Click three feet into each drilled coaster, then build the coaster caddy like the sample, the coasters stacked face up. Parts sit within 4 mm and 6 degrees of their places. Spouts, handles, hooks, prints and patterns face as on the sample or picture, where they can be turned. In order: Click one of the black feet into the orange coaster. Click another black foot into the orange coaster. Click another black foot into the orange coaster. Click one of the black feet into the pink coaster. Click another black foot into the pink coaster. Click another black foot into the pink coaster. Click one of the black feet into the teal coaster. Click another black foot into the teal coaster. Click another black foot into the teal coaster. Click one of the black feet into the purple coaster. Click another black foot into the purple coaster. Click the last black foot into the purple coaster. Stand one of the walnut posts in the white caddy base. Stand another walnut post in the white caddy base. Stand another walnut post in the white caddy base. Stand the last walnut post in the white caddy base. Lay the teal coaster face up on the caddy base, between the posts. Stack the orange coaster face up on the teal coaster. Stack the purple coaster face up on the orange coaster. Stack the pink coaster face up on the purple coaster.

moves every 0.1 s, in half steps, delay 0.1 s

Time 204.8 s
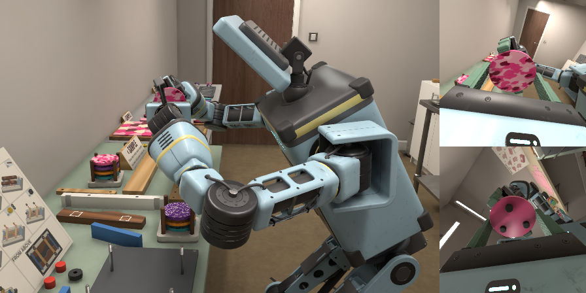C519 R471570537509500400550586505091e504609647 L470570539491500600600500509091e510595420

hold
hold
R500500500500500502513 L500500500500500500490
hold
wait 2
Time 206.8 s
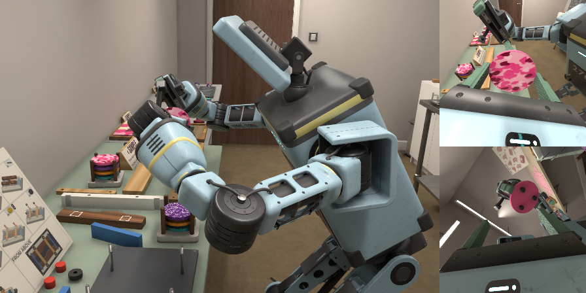C519 R471570544509501400549587505104e507610650 L475583522517533593593526474091e512595418

R497498523 L507530491477522520500
R498498525 L507530491477522520500
R498496527e512494512 L506530489477522520500
R498494527e512492514 L504530489477524522500
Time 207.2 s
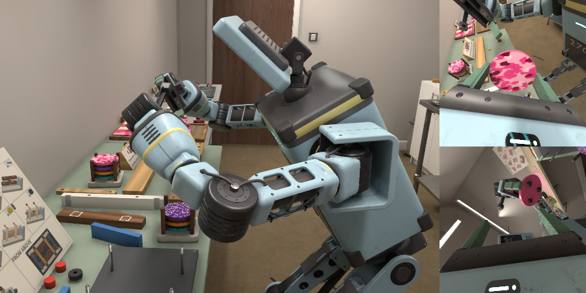C519 R470570549509501400549587505104e509609653 L476589520525551582582533454091e509591421

R496494527e512494512 L504530489477524522500
R496494529 L504530489477522520500
R498492527 L504528489477522520500
R498492525e507508505 L504530487477522520500
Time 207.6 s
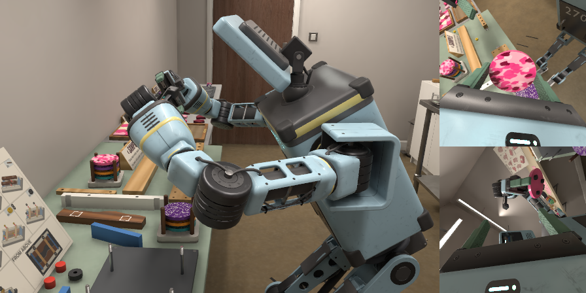C519 R470568555509501400549587505104e512608655 L477595518529568567568535435091e506586425

R498492525e504510501 L504530487477522520500
R497492523e504508501 L502528488477522522500
R497492523 L502528490477522522500
R497494521 L502526490479522519500
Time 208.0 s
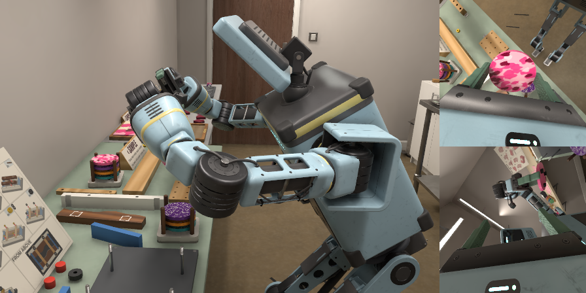C519 R469567560509501400549587505104e512610655 L478602515527583549550532419091e504583429

R499494518 L502528488479522519500
R498494516 L502528486477522520500
R498494514 L502526486477522522500
R500494514e500506498 L500526488477522522500
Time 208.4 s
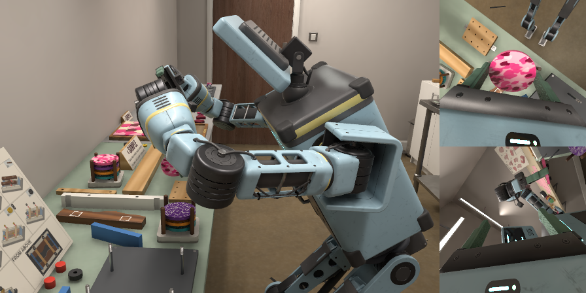C519 R469566563509501400549587505104e513609656 L478608512520593530532523408091e503580432

R500496512500500498500e499510496 L500526488477524520500
R498498510e500506498 L500528488477524520500
R498496510e500504498 L500534488477522520500
R499496508e500502500 L498542488479520519500
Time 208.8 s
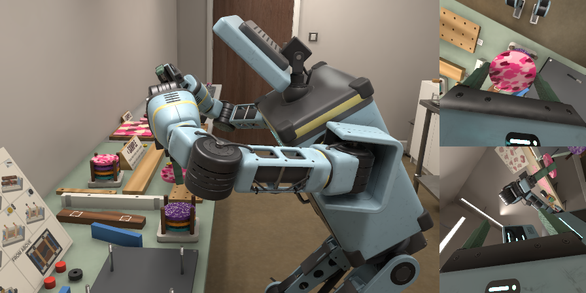C519 R468565566509500400550586505104e513611656 L478614510509599511513510401091e502578435

R501498506 L499550490482518517500
R499500504 L501558492488514512500e497512505
R499498504 L501548496493508507500
L500534498
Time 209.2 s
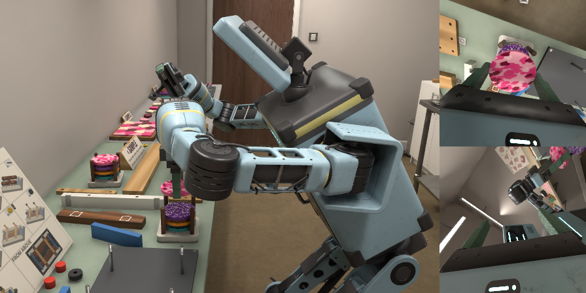C519 R468564567510500400550586505104e514611656 L478625508500600500502500400091e502580436

L500518500
hold
hold
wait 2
L500504500
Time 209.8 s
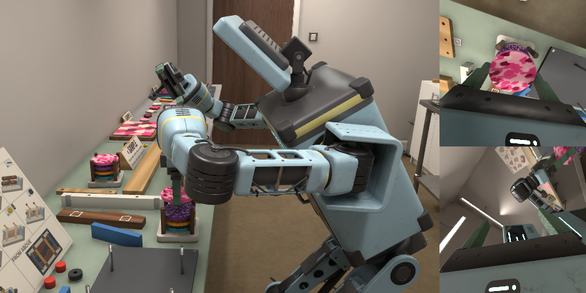C519 R468564567509500400550586505104e514611656 L478628508500600500502500400091e502581435

L502510500
L502516498
L502518498
L502518500
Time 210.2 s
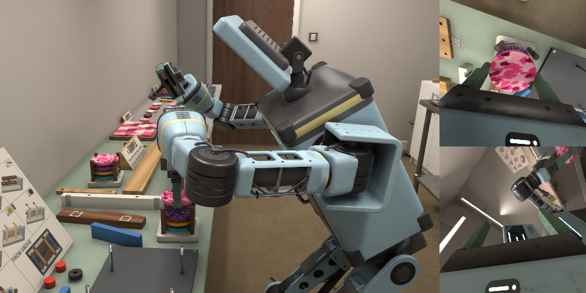C519 R468564567510500400550586505104e514611656 L478631508500600500502500400091e502583435

L502518500
L500516500
L500514500
L500512500
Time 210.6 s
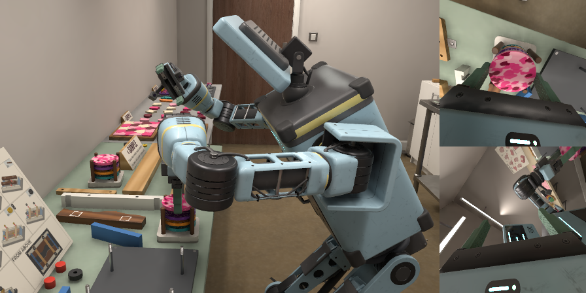C519 R468564567510500400550586505104e514611656 L479634508500600500502500400091e501585435

L500510500
L500506500
L500504500
hold
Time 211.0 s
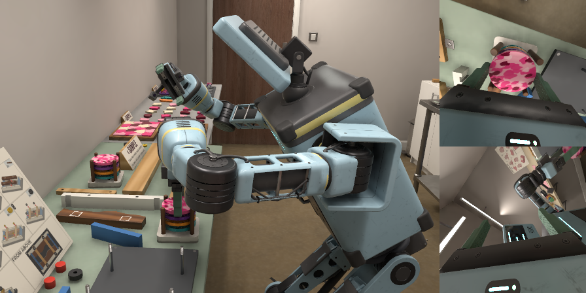C519 R468564567510500400550586505104e514611656 L479636508500600500502500400091e501586435

hold
L500500500500500500513
hold
hold
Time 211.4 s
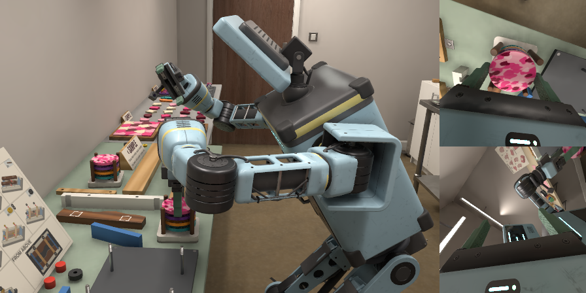C519 R468564567510500400550586505104e514611656 L479636508500600500502500400104e501586435

hold
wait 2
L500490500
L500474500
L502452500
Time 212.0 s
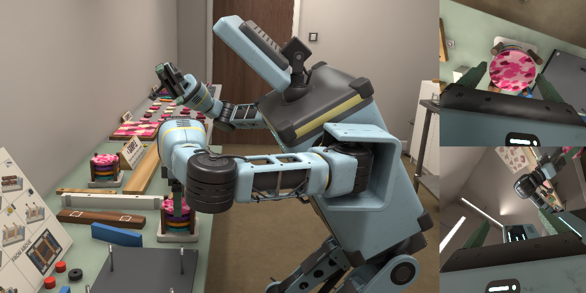C519 R468564567510500400550586505104e514611656 L479633508500600500502500400104e502584435

L509434495e506458497
L528426482
L546428471
L551442466
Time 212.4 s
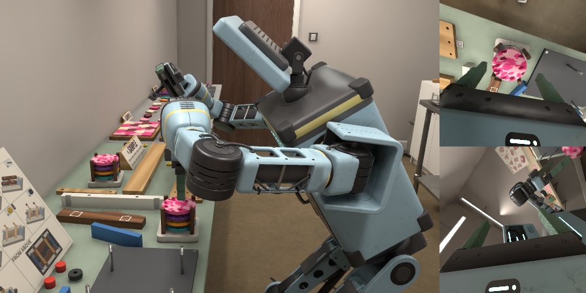C519 R468564567510500400550586505104e514611656 L484619504500600500502500400104e504576431

L548462468
L535478478
L522488487
L509494493
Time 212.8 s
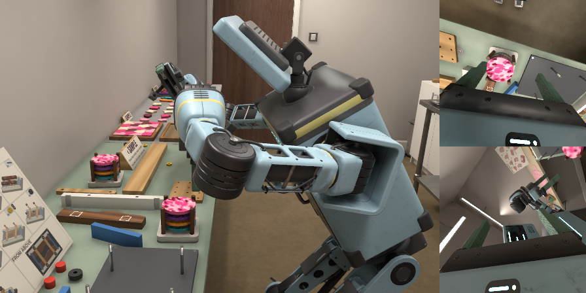C519 R468564567510500400550586505104e514611656 L492613499500600500502500400104e508573426

hold
L500500500
hold
hold
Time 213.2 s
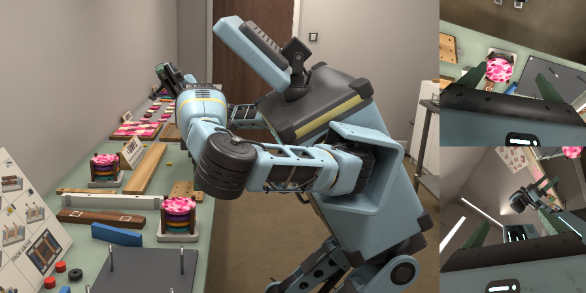C519 R468564567510500400550586505104e514611656 L492612499500600500502500400104e508573425

hold
hold
hold
hold
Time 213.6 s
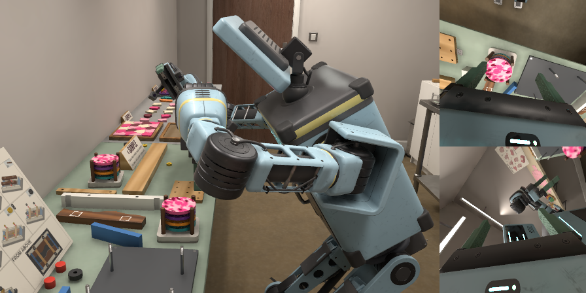C519 R468564567510500400550586505104e514611656 L492612499500600500502500400104e508573426

done
